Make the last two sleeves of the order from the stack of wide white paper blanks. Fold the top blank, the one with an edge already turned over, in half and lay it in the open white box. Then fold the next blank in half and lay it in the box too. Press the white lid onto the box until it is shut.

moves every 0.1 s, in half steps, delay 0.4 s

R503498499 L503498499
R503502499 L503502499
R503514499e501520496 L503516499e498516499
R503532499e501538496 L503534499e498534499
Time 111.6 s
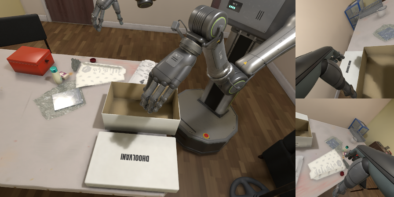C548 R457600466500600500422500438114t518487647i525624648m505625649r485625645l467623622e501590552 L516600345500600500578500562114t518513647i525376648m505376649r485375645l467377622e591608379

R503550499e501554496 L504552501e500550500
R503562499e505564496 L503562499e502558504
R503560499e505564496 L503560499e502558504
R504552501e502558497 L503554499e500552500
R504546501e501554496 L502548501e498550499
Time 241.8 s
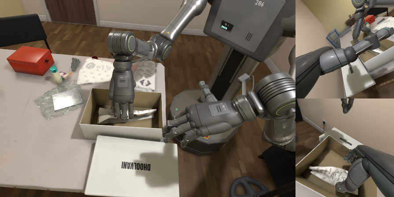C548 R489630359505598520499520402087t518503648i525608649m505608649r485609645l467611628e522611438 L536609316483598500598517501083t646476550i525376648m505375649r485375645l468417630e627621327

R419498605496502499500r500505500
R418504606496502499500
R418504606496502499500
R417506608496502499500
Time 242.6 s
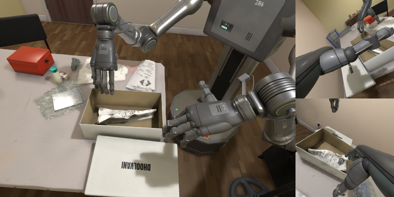C548 R468620386505599509495509401114t517487647i525625648m504624649r485626645l467623622e504613460 L536609316483598500598517501083t646476550i525376648m505375649r485375645l468417630e627621327

R437522614494502501500
R449530615494502501500
R463538612
R476546610497502501500
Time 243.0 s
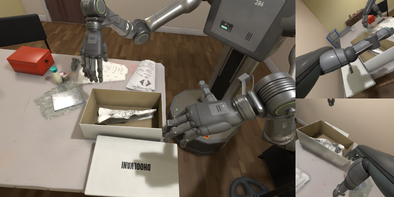C548 R454622404505600506494506400114t517487647i525625648m504624649r485626645l467623622e495612478 L536609316483598500598517501083t646476550i525376648m505375649r485375645l468417630e627621327

R488552608
R496556606498500499500
R500558607498500499500
R501560605497500501500
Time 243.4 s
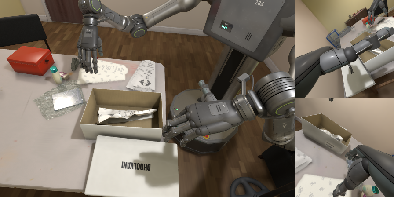C548 R445627424505600502493503400114t517487647i525625648m504624649r485626645l467623622e491613498 L536609316483598500598517501083t646476550i525376648m505375649r485375645l468417630e627621327

R504560602
R504550587
R502540569498500499500
R502522540 L503498499
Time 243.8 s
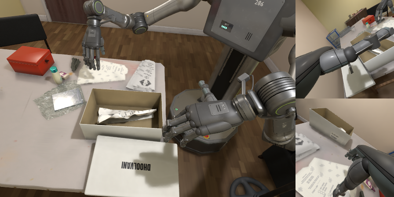C548 R444638443505600501493501400114t517487647i525625648m504624649r485626645l467623622e494618518 L536609316483598500598517501083t646476550i525376648m505375649r485375645l468417630e627621327

R502510518
hold
hold
hold
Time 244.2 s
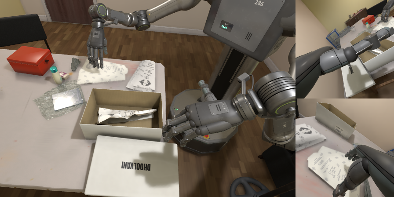C548 R444646457505600499493500400114t517487647i525625648m504624649r485626645l467623622e499620535 L536609316483598500598517501083t646476550i525376648m505375649r485375645l468417630e627621327

hold
hold
R503496499
R504496498
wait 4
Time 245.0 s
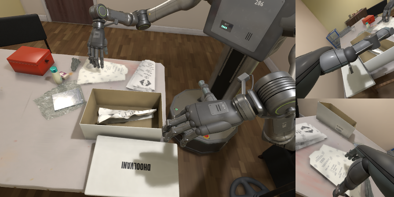C548 R444647458505600499493500400114t517487647i525625648m504624649r485626645l467623622e499620537 L536609316483598500598517501083t646476550i525376648m505375649r485375645l468417630e627621327

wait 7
R502506501t500506501i500495501m500498500r500498500l500499501
R499514504496498499500t500510501i500492501m500494500r500495500l500497502
R498520506m500491500r500491500l500494503
R497522505494498498500t500506500i500495500m500494500r500490500l500492504
R498522503494498498500t500504500i500495500m500494500r500495500l500494503
R498522503493498500500t500504500i500498500m500499500r500496500
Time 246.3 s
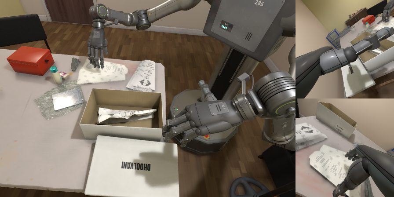C548 R444647458505600499493500400114t517488647i525623649m504624649r485625645l467623622e499620537 L536609316483598500598517501083t646476550i525376648m505375649r485375645l468417630e627621327

R498522503t501513501i499494501m500496500
R499522504496498499500t501500500i500499500
R501522503t500497500i500499500
R502520501
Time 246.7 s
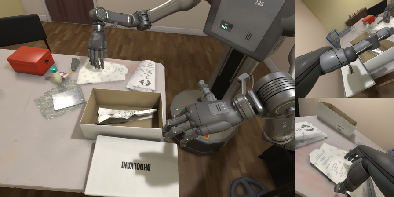C548 R443652459506600496494497400098t518499648i525614649m505615649r485615645l467615626e501621537 L536609316483598500598517501083t646476550i525376648m505375649r485375645l468417630e627621327

R503514499
hold
hold
R502498497502500501500t500501500i500499500m500498500r500498500l500499501
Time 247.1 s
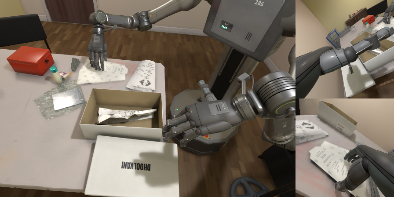C548 R443656459507600493495494400091t518503648i525611650m505612649r485613645l467614627e502623538 L536609316483598500598517501083t646476550i525376648m505375649r485375645l468417630e627621327

R501496491504500501500t500505500i500496500m500494500r500495500l500496502
R502492487516500501500t500508500i500493500m500491500r500491500l500493503
R502486482527500499500t500511500i500490500m500490500r500490500l500491502
R502484482524500500500t500504500i500491500m500495500r500495500l500495501
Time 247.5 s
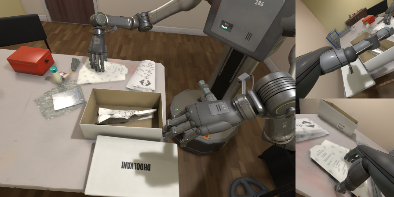C548 R443658459507600494495494400094t518500648i525612649m505612649r485613645l467614627e502624537 L536609316483598500598517501083t646476550i525376648m505375649r485375645l468417630e627621327

R501488484517500500500t500504500i500496500m500495500r500495500l500496500
R502494489504500501500t500499500i500501500m500500501r500496500l500497500
R502498494496500499500t501516499i500494500m500495500r500494500l500495500
R502500497493500500500t502531496i500485499m500492499r500495500l500496500
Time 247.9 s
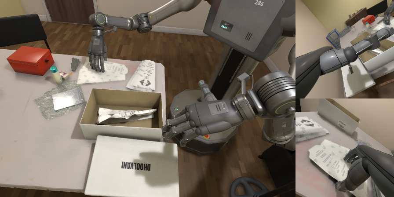C548 R443657458507600502495502400079t518507648i525605649m505603649r485604645l467606630e501624532 L536609316483598500598517501083t646476550i525376648m505375649r485375645l468417630e627621327

Rt500501500i500498500m500499500r500501500l500501500
Rt499491501i500503500m500501500r500501500l500501500
Rt499482501i500508500m500504500r500503500l500503500
Rm500502500
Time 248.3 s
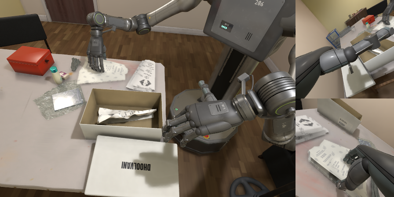C548 R443656456507599507495508400070t518512648i525600650m505600649r486599645l467600630e499623528 L536609316483598500598517501083t646476550i525376648m505375649r485375645l468417630e627621327

Rt500497500
hold
hold
hold
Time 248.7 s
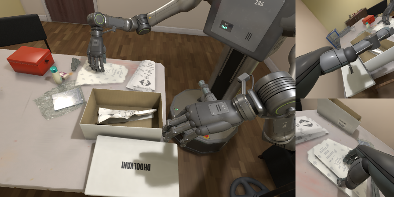C548 R443657455507600505495506400064t518515648i525597649m505597649r485598645l467601630e500624528 L536609316483598500598517501083t646476550i525376648m505375649r485375645l468417630e627621327

hold
R502486501
R501478503
R502478501
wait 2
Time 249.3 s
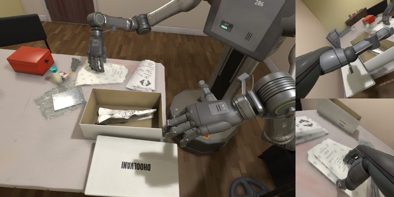C548 R443657455507600505495506400068t518512648i525598649m505599649r485599645l467602630e500624528 L536609316483598500598517501083t646476550i525376648m505375649r485375645l468417630e627621327

hold
R503500499494500501500t500499500i500502500m500502500r500502500l500501500
R503506499489500502500t500495500i500506500m500505500r500505500l501503500
R502512501487500501500t500492500i500509500m500508500r500508500l500508499
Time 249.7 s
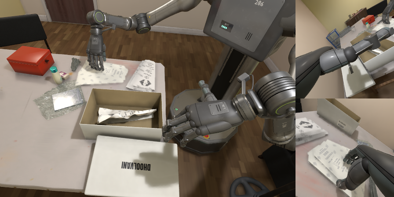C548 R443654455507600505495506400068t518512648i525598649m505599649r485599645l467602630e499622529 L536609316483598500598517501083t646476550i525376648m505375649r485375645l468417630e627621327

R502514501t500489500i500510500m500510500r500510500l500509498
R503516499493500500500t500489500i500511500m500511500r500511500l500510497
R503516499t500489500i500511500m500511500r500511500l500509496
Rt500489499i500509500m500511500r500511500l500509496
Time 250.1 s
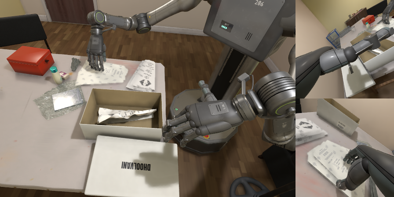C548 R443655455507600502495502400074t518510648i525602649m505602649r485602645l467605630e499623530 L536609316483598500598517501083t646476550i525376648m505375649r485375645l468417630e627621327

Rt500489499i500509499m500511500r500511500l500508496
Ri500506499m500510500
Rm500507499
Rm500505500
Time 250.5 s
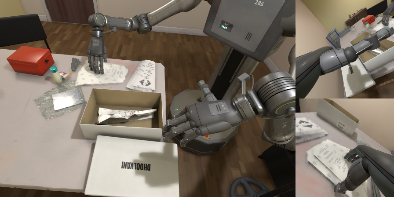C548 R443658455507600498495498400102t518496648i525616649m505615649r485616645l467617626e501624532 L536609316483598500598517501083t646476550i525376648m505375649r485375645l468417630e627621327

Ri500501500
Rm501501500
hold
Rt500504501i500497501m500497500r500499500
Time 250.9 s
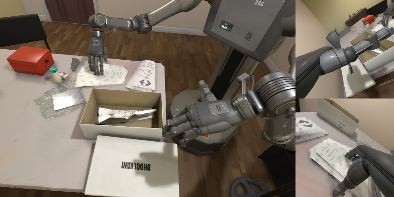C548 R443658455507600497495498400114t518487647i525624648m505626649r485625645l467623622e501624532 L536609316483598500598517501083t646476550i525376648m505375649r485375645l468417630e627621327

R502492497i500496501m500493500r500496500l500498501
R502484494t500508503i500498501m500496501r500494500l500496502
R500482486t500501500m500496500r500498500l500498501
R500488478i500499500m500498500
R502500479
